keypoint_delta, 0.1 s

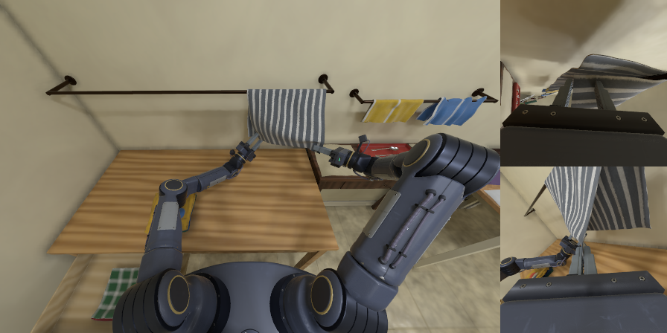R 285 486 530, -76 14 64, 63 42 66, 2. L 43 560 684, 66 -45 60, -46 -87 -15, 40. Base. Head 0 49. Camera 1597, 0 75 66, 100 0 0

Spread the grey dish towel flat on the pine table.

R500500500503502503497498497 L499495500493488498507512502 B500500500 E499500
